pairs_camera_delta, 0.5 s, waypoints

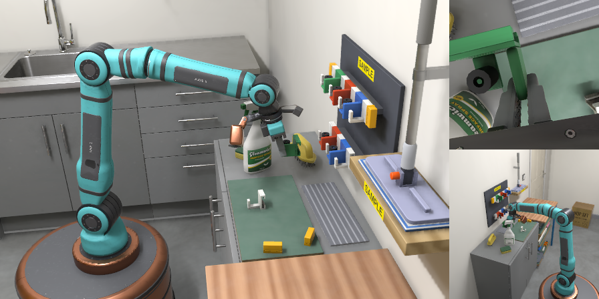R 189 7 1684, 30 84 45, 6 45 -89, 9. Base. Camera 1730, -5 -89 -46

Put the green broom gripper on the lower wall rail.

position x=+92 y=-70 z=+13 rotation rx=+0.2 ry=-1.0 rz=-1.1 grip=-9 | base forward=+0 left=+0 turn_left=+0.0
